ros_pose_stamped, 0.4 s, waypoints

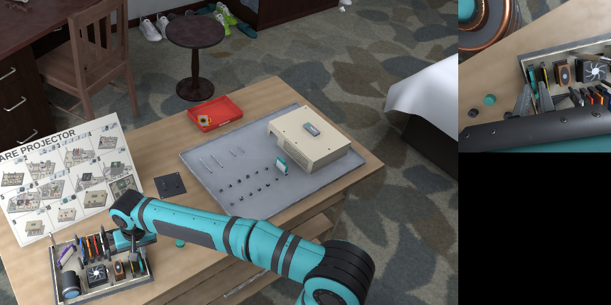R 535 47 70, 0 0 -100, 57 82 0, 17. Camera -11 498 1216, 35 -60 -72, -83 -55 6
pose: {position: {x: 0.5349, y: 0.0474, z: 0.0698}, orientation: {x: -0.299, y: -0.954, z: 0.001, w: 0.002}}
gripper: {position: 0.0166}

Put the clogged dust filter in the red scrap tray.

pose: {position: {x: 0.5348, y: 0.0472, z: 0.0653}, orientation: {x: -0.300, y: -0.954, z: 0.000, w: 0.001}}
gripper: {position: 0.0000}
